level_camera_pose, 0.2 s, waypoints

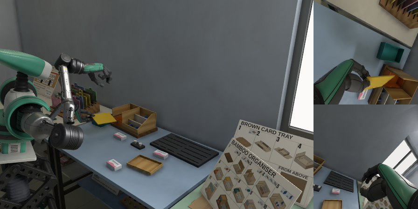R -240 350 1291, 43 87 26, 74 -50 45, 18, tips 15 30 124, 24 63 125, 7 63 125, -10 41 66, -21 39 59. L -422 712 1762, 89 26 37, 34 -92 -17, 0, tips 14 -40 125, 23 -54 125, 7 -54 126, -10 -43 56, -22 -41 51. Base. Camera 1605, 0 33 94, 100 -1 0
R440587573543587526574450545018t500500500i500500500m500500500r500500500l500500500 L394678691589526537534408483000t500500500i500500500m500500500r500500500l500500500 B500500500

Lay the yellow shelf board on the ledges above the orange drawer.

R440587573542587526574450545018t500501500m500499500l501501500 L394678691589526537534408482000t502473487i498510495m498512494
